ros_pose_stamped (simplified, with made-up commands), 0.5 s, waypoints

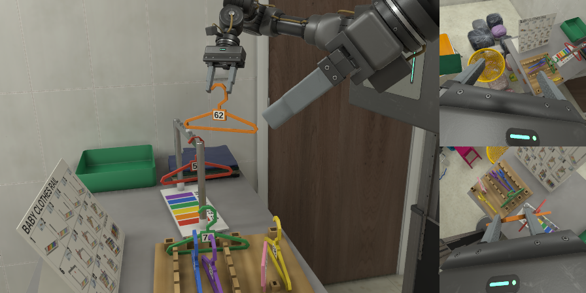R 492 -253 1278, 32 44 -84, 81 -59 1, 50. L 592 451 1379, 58 -50 -64, -64 -77 0, 110. Base. Camera 784 865 1472, -24 -92 -30, -97 26 -3
right_pose: {position: {x: 0.4920, y: -0.2534, z: 1.2781}, orientation: {x: -0.853, y: -0.438, z: -0.253, w: 0.125}}
right_gripper: {position: 0.0495}
left_pose: {position: {x: 0.5916, y: 0.4507, z: 1.3788}, orientation: {x: 0.852, y: -0.310, z: 0.397, w: 0.147}}
left_gripper: {position: 0.1100}
base: {forward: 0.0000, left: 0.0000, turn_left: 0.000}

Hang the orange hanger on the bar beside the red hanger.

right_pose: {position: {x: 0.4198, y: -0.3239, z: 1.2253}, orientation: {x: -0.779, y: -0.570, z: -0.213, w: 0.154}}
right_gripper: {position: 0.0480}
left_pose: {position: {x: 0.5915, y: 0.4506, z: 1.3789}, orientation: {x: 0.852, y: -0.309, z: 0.397, w: 0.146}}
